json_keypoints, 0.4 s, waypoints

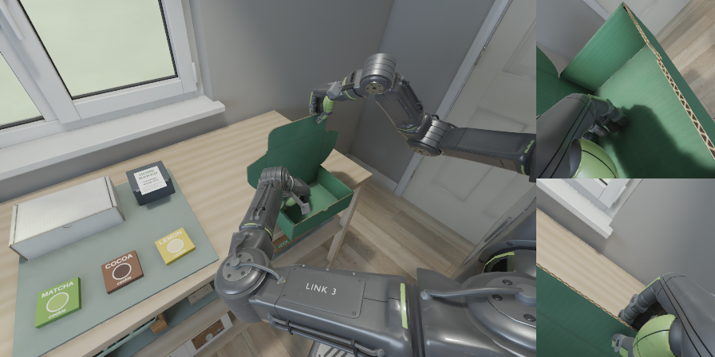R 569 -61 1061, 20 -2 -98, 98 -5 20, 0, tips 15 39 124, 21 51 124, 4 52 125, -13 52 122, -28 51 109. L 509 47 797, 16 -1 -99, -5 100 -1, 81, tips 13 1 124, 21 -95 125, 4 -94 125, -13 -95 121, -27 -95 107. Base. Camera 133 454 1425, 58 -45 -68, -60 -80 2
{"right": {"points": [544.4, -59.4, 1178.1, 558.9, -60.9, 1058.6, 578.5, -62.0, 1062.6], "thumb": [15.2, 38.9, 123.7], "index": [21.2, 51.4, 124.5], "middle": [4.1, 51.5, 125.3], "ring": [-12.6, 52.1, 122.2], "little": [-27.8, 50.6, 109.3]}, "left": {"points": [490.2, 47.7, 915.3, 506.4, 97.5, 796.0, 511.9, -3.3, 797.5], "thumb": [13.3, 1.3, 124.3], "index": [21.0, -95.0, 125.1], "middle": [3.8, -94.4, 125.4], "ring": [-12.7, -95.3, 121.4], "little": [-27.1, -94.5, 107.2]}, "base": [0.0, 0.0, 0.000]}

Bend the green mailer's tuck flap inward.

{"right": {"points": [522.4, -58.1, 1168.6, 556.0, -60.9, 1052.9, 575.1, -62.0, 1060.4], "thumb": [21.2, 79.3, 99.3], "index": [19.4, 30.3, 113.4], "middle": [4.9, 38.0, 117.9], "ring": [-11.8, 44.1, 118.2], "little": [-27.7, 50.1, 109.2]}, "left": {"points": [489.4, 53.5, 899.6, 504.7, 101.5, 779.9, 509.9, 2.1, 782.1], "thumb": [15.2, 0.1, 124.8], "index": [21.1, -94.0, 125.2], "middle": [4.5, -93.8, 125.4], "ring": [-12.6, -94.8, 121.9], "little": [-27.6, -95.5, 106.8]}}
